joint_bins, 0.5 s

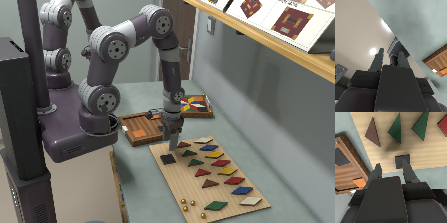R joints 4 14 44 110 3 12 8, 344 -207 64, 0 1 -100, -27 -96 -1, 58. L joints 35 15 19 118 1 28 -18, 325 370 159, 1 0 -100, 30 -95 1, 42. Torso joints 773. Base. Camera -314 -972 756, 56 67 -48, 79 -61 6

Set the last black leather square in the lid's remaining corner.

147 133 140 132 125 107 120 158 128 128 128 128 128 128 128 114 128 128 128 128
